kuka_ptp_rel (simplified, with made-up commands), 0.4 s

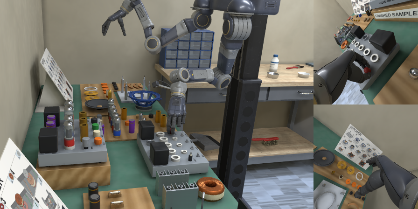R joints 11 63 23 89 -4 -115 -32, 541 -377 375, 0 0 -100, 100 0 0, 96, tips 15 -12 123, 21 106 124, 4 106 125, -13 107 122, -28 104 102. L joints 90 -27 -69 107 -51 -69 47, 380 308 62, 0 0 -100, -34 -94 0, 16, tips 15 -32 125, 24 -61 126, 6 -65 125, -10 -40 66, -22 -39 59. Torso joints 694. Base. Camera 774 1481 595, -25 -91 -33, -97 25 6

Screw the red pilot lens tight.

R: PTP_REL {A1 -0.06, A2 -0.22, A3 0.04, A4 0.16, A5 0.04, A6 0.08, A7 -0.02}
L: PTP_REL {A1 -10.27, A2 2.28, A3 12.91, A4 4.15, A5 15.65, A6 6.53, A7 -20.86}
L: GRIP(0.0)
L: SET_thumb({thumb_x 0.9, thumb_y -11.0, thumb_z -2.4})
L: SET_index({index_x -0.5, index_y 2.4, index_z -1.4})
L: SET_middle({middle_x 0.0, middle_y 6.0, middle_z -1.2})
L: SET_ring({ring_x 0.0, ring_y 0.1, ring_z -3.1})
L: SET_little({little_x 0.8, little_y -1.0, little_z -2.0})
SET_torso({t1 1.3})
